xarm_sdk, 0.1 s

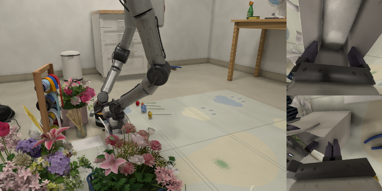R 223 -41 130, -37 47 -80, 37 -72 -59, 2. L 154 77 123, 0 1 -100, -89 -46 0, 86. Base. Camera -52 1120 735, 6 -94 -34, -100 -6 -1
right.set_servo_cartesian([223.3, -41.1, 129.9, -143.8, 5.5, 31.2])
right.set_gripper_position(16)
left.set_servo_cartesian([153.8, 77.2, 122.8, -180.0, 0.6, -62.7])
left.set_gripper_position(780)
base.move(0.0, 0.0, 0.0)

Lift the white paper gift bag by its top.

right.set_servo_cartesian([220.4, -37.5, 127.0, -144.8, 5.8, 31.1])
right.set_gripper_position(3)
left.set_servo_cartesian([151.4, 78.5, 170.8, -179.9, 1.2, -62.7])
left.set_gripper_position(689)
